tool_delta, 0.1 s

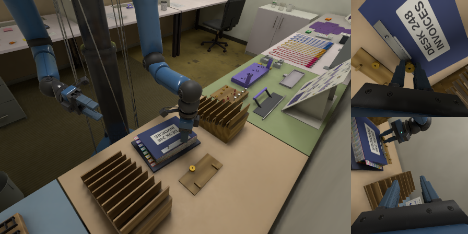R -258 448 491, 88 10 -47, 3 -99 -15, 50. L 66 577 500, 0 100 0, 14 0 99, 23. Base. Camera 656, 3 68 73, 100 -5 0

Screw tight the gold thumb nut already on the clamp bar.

R500500500 L500500500500500554477 B500500500
